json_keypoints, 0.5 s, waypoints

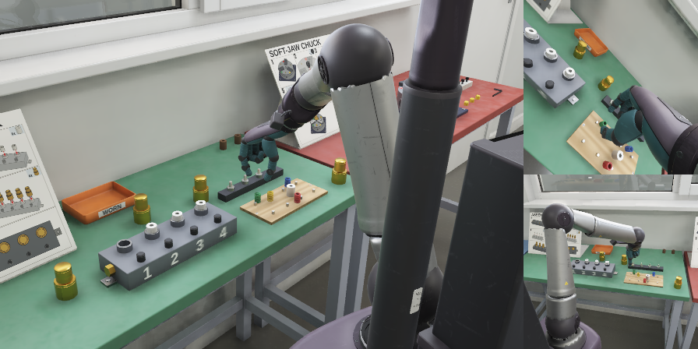R 551 -27 99, 0 0 -100, 86 51 0, 18, tips 15 23 124, 16 70 125, 6 44 74, -10 40 66, -22 39 59. Base. Camera -397 541 644, 77 -47 -44, -51 -86 2
{"arm": {"points": [552.0, -26.9, 218.6, 534.9, -36.3, 98.7, 568.0, -16.8, 98.6], "thumb": [15.1, 23.4, 124.1], "index": [15.5, 70.0, 124.8], "middle": [6.1, 43.6, 74.1], "ring": [-9.7, 40.1, 66.2], "little": [-21.7, 39.0, 59.3]}, "base": [0.0, 0.0, 0.000]}

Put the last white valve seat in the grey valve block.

{"arm": {"points": [567.4, -129.0, 191.8, 552.4, -141.8, 71.8, 581.1, -116.1, 71.7], "thumb": [15.0, 23.5, 124.1], "index": [15.4, 69.7, 124.8], "middle": [6.0, 44.0, 73.6], "ring": [-9.8, 40.6, 65.7], "little": [-21.5, 38.9, 59.2]}, "base": [0.0, -0.1, 0.000]}
